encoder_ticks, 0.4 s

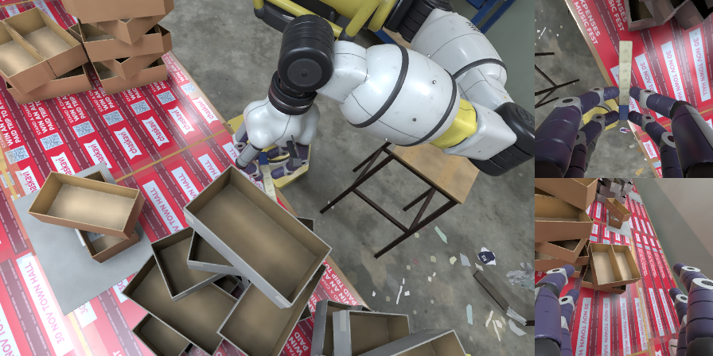R joints 11 69 34 105 106 -88 34, 616 -666 258, 61 55 -57, 79 -44 43, 202, tips 30 -117 235, 29 116 235, -29 116 235, -29 -116 235. L joints 100 32 -80 99 -81 102 20, 674 177 118, 2 -1 -100, 65 -76 2, 18, tips 30 22 233, 29 -21 232, -29 -22 232, -29 22 232. Torso joints 495. Camera 1055 262 762, -47 -8 -88, -48 86 18
2168,2837,2437,3242,3258,1045,2439,202,30,-117,235,29,116,235,-29,116,235,-29,-116,235,3180,2408,1136,3172,1127,3213,2270,18,30,22,233,29,-21,232,-29,-22,232,-29,22,232,495

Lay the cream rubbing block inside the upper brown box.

2168,2835,2439,3243,3257,1045,2439,202,30,-117,235,29,116,235,-29,116,235,-29,-116,235,3187,2319,1149,3083,1110,3199,2010,4,30,11,228,29,-4,225,-29,-4,225,-29,3,225,495
